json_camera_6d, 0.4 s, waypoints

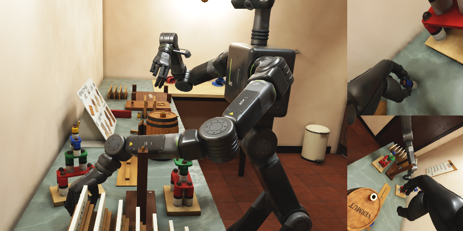R -66 -135 1370, -37 92 11, 14 18 -97, 39, tips 15 20 124, 24 73 126, 6 74 126, -10 40 66, -21 39 60. L -269 290 959, -2 100 8, 95 0 30, 17, tips 16 -31 124, 23 -63 125, 6 -63 125, -10 -40 65, -21 -39 58. Base. Camera 602, 5 -96 -28
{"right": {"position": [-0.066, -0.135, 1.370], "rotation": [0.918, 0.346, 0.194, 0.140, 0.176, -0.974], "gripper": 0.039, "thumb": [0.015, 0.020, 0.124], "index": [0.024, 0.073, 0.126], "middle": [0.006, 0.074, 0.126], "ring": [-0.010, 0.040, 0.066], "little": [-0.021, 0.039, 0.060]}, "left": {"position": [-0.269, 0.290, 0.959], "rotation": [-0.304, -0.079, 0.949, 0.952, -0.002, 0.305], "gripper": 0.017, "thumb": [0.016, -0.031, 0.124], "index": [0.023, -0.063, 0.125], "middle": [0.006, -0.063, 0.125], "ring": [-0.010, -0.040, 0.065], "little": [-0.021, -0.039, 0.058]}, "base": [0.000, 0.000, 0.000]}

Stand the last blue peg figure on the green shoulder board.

{"right": {"position": [-0.066, -0.135, 1.370], "rotation": [0.918, 0.346, 0.194, 0.139, 0.176, -0.974], "gripper": 0.039, "thumb": [0.015, 0.020, 0.124], "index": [0.024, 0.073, 0.126], "middle": [0.006, 0.074, 0.126], "ring": [-0.010, 0.040, 0.065], "little": [-0.021, 0.039, 0.060]}, "left": {"position": [-0.269, 0.284, 0.957], "rotation": [-0.304, -0.079, 0.949, 0.952, -0.001, 0.305], "gripper": 0.002, "thumb": [0.016, -0.042, 0.121], "index": [0.023, -0.056, 0.124], "middle": [0.006, -0.056, 0.123], "ring": [-0.010, -0.040, 0.061], "little": [-0.021, -0.039, 0.055]}, "base": [0.000, 0.000, 0.000]}
